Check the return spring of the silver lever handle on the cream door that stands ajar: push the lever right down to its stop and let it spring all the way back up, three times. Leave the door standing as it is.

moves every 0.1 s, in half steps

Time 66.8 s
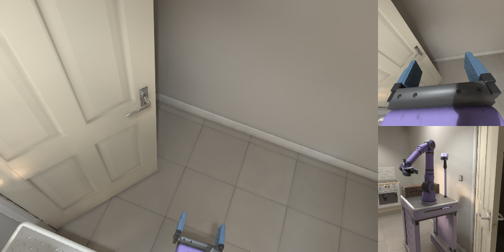C560 R524702295524518595596510473094e427634253

R498498498
R496504511498498500500
R494512532494494499500
R493524558489492498500
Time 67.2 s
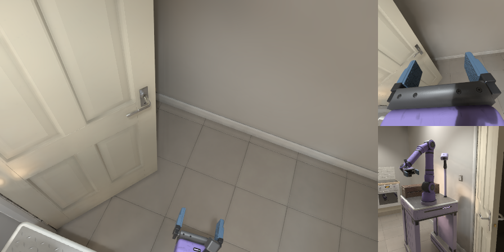C560 R523704300522521595597509476094e428634253

R490534584487488496500
R486540594485486497500
R483542599485484497500
R480542596485484499500
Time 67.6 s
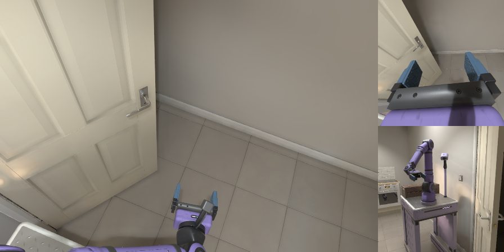C560 R520713321512530594599505486094e434634254

R478544596487484498500
R476544594489484498500
R473546593489482498500
R469546592491482498500
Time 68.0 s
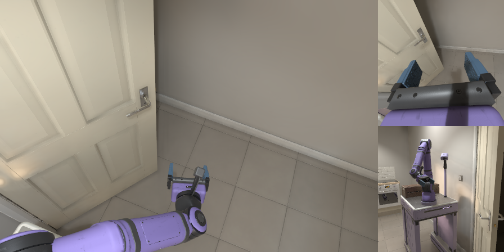C560 R516722339502538593600503497094e446634259

R466546588493482497500
R462548587493484497500
R458550586493484497500
R453548581495484497500
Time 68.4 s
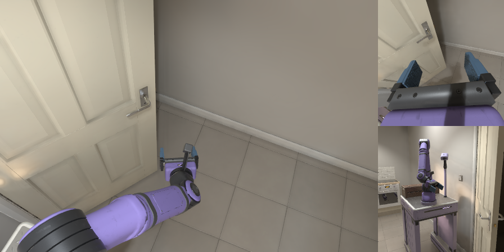C560 R506734361490543590599501511094e459636267

R450550579498482498460
R446552578500482498460e565524550
R444552576500482500460
R443552572500482500460
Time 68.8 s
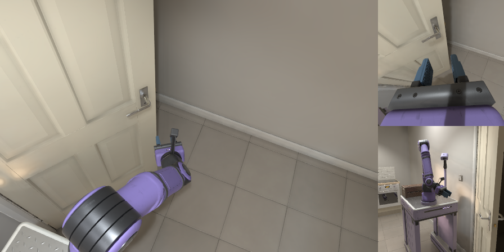C560 R495746378478544587597501524031e472641278

R441552573502482500460
R441552571504480501479
R442552570509478502500
R441556571511478504500
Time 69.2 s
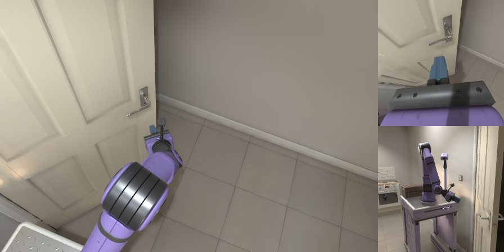C560 R482758394464539585592501539000e485650294

R442556568513478506500
R447552563513478506500
R457542551513480506500
R465532539511484506500
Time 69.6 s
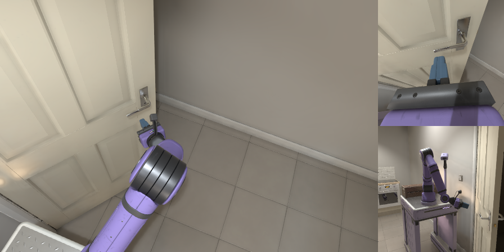C560 R472768407450530581585500553000e495664311

R473526530509488504500
R485514515505494503500
R493504504502498502500
hold
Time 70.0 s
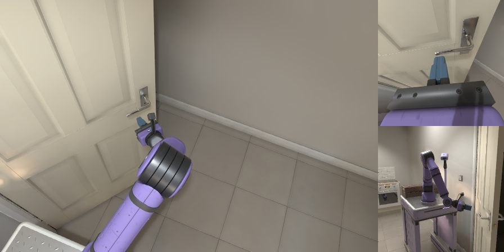C560 R469771410446526580583500556000e498670316

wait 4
R499496496
hold
R498496498
hold
hold
R492496512
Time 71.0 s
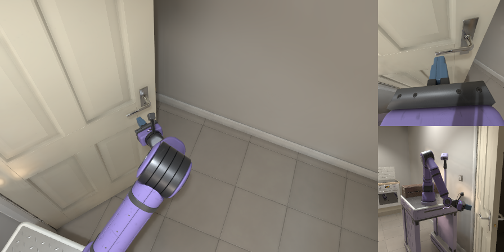C560 R469771410446526580583500556000e498670316

R481492528
R470492545
R462494556500498500500
R457498561
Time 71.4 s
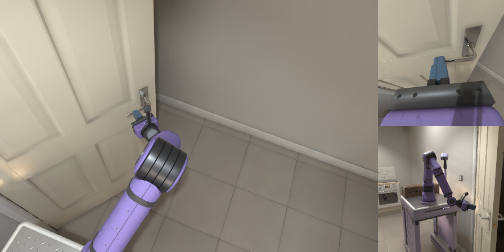C560 R464770419445526580582500557000e495672321

R458502555e490524534
R467512537
R480524514
R490538500
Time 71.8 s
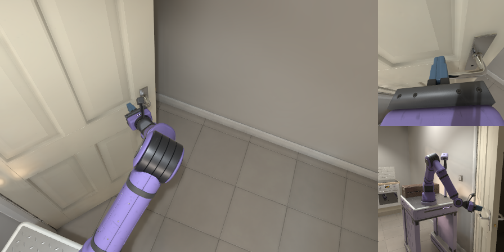C560 R457772427445526579582500557000e494676327

R495552497
R504564501
R513574506
R522566510498500498500
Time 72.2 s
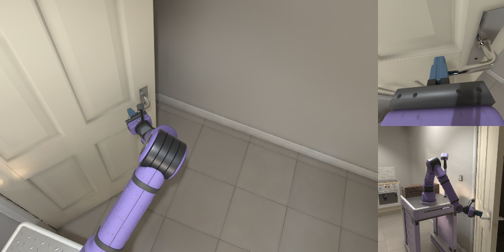C560 R457784428445525580582500557000e497686333

R525552511
R523540512
R520530508
R515518503
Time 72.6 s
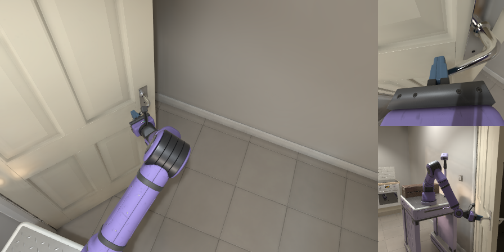C560 R460791431444524579582500558000e500692337

R516518501
hold
hold
R502496491
R491472483
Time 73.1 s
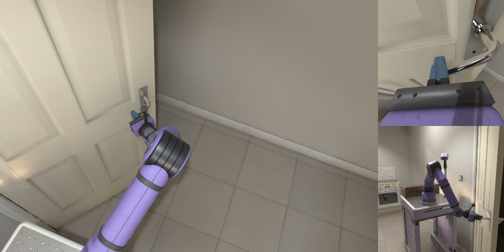C560 R459789430444525579582501558000e500691336

R482440481
R485422487
R495420495
R504434501
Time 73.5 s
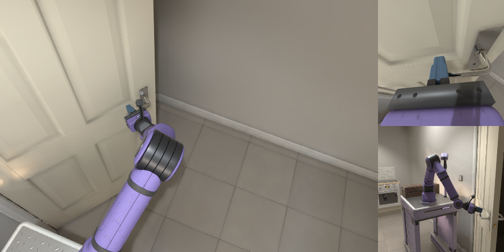C560 R456775427445526579582500557000e494678329

R504462501
R500486498
R497514494
R495534495
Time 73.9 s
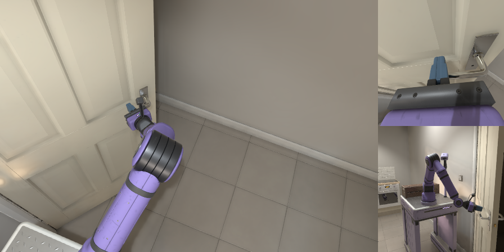C560 R457773427445526579582500557000e494676327

R498558498
R505572503
R516576509
R525568511
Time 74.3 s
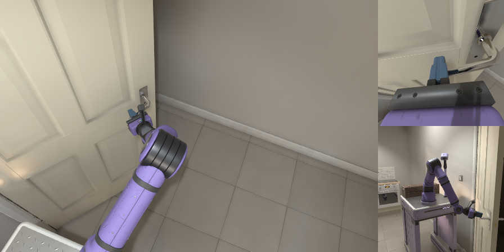C560 R458787429445525579582500557000e497686334

R527552513
R524538510
R517522505
R512514500
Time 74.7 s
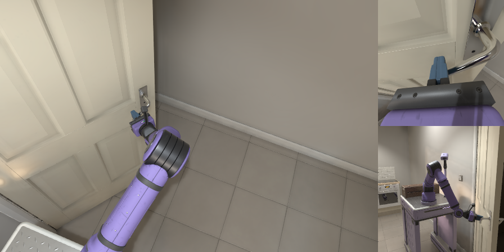C560 R460791431444524579582500558000e499692337

R500496492
R489474484
R480440483
R483420487
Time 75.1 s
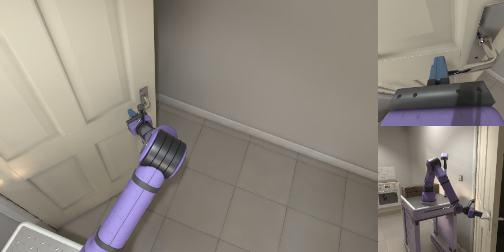C560 R457784428444525579582500557000e497685333

R495422495
R504432499
R504460501
R500484500
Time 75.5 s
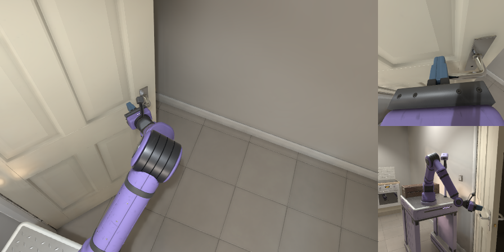C560 R457771428445526579582500557000e493675327

R495514497
R493536495
R497558496e522546528
R506572501
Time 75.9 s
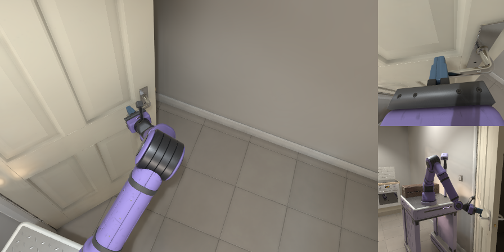C560 R456779428445525579582500557000e495680330

R518576509
R525572513
R525552513
R524536510
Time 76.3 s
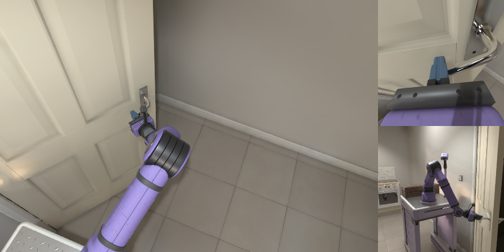C560 R460791430444525579582500558000e499691336

R517522505
hold
hold
R503500495
R491480487
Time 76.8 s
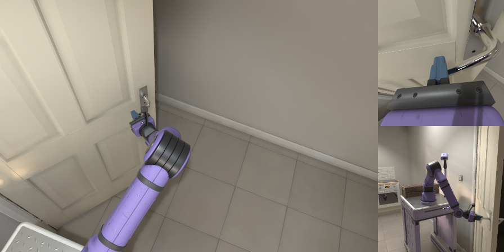C560 R460791431444524579582500558000e500692336

R482450483
R483430485
R493420493
R507418496500502498540
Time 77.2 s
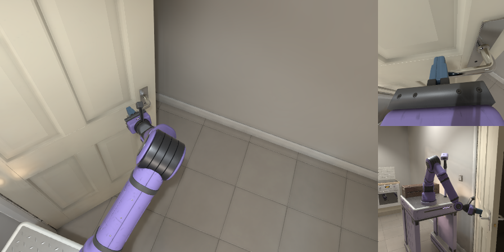C560 R456777427445526579582500557000e495679330

R528432478500502500540
R542446453500500500540
R546462434500500500540
R544472424502500500540
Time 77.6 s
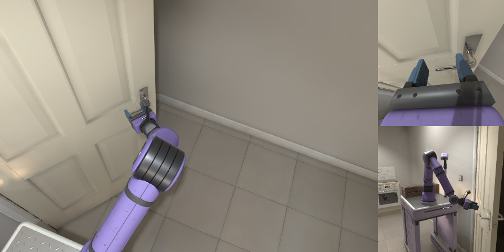C560 R463766421445526579582500557061e495669318

R544482422500500500523
R542486424
R532488437
R520492455
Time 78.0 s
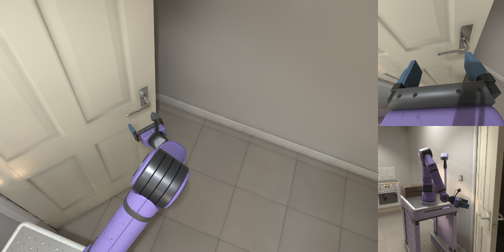C560 R473763403445526580582500557094e496663308

R510496476
hold
hold
hold
hold
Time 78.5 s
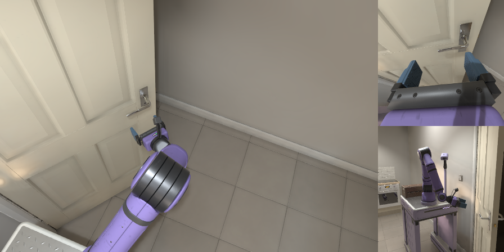C560 R475763401445526579582500557094e496662306

hold
hold
R496498499
hold
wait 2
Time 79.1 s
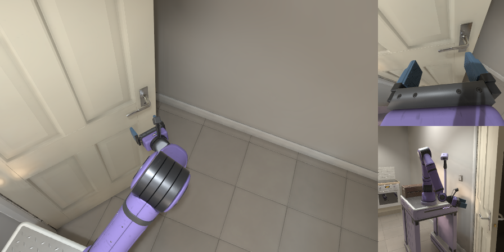C560 R475763401445526579582500557094e496662306

hold
hold
hold
hold
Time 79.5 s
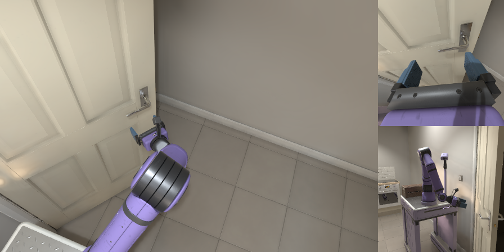C560 R475763401445526579582500557094e496662306

hold
hold
hold
hold
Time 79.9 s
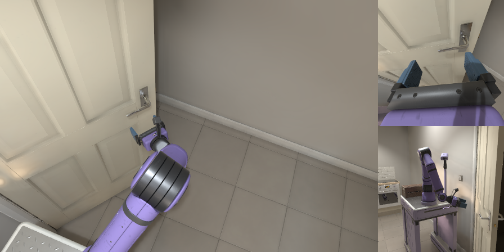C560 R475763401445526579582500557094e496662306

done
